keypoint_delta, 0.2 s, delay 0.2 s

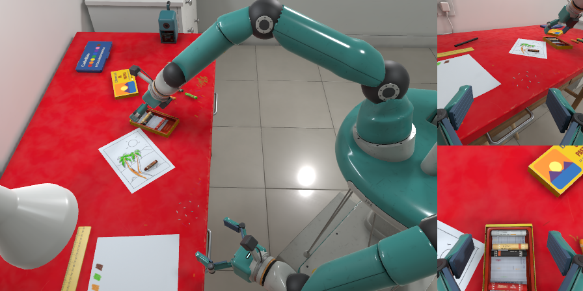R -251 794 830, -57 78 25, 40 1 92, 96. L -17 775 368, -79 17 59, 60 -1 80, 96. Camera 843, 0 76 64, 100 0 0

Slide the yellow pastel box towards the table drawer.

R494503498500501506503498504 L497501501499502499499500499
